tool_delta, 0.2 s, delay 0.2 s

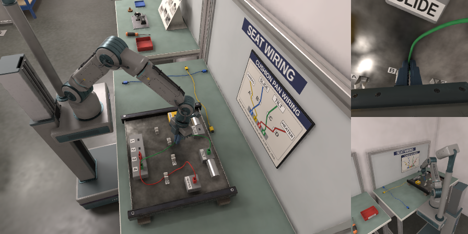R 5 852 558, -17 97 -14, 62 0 -78, 3. Base. Camera 918, 0 77 64, 100 0 0

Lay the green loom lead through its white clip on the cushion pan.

R484516470498523513497 B500500500
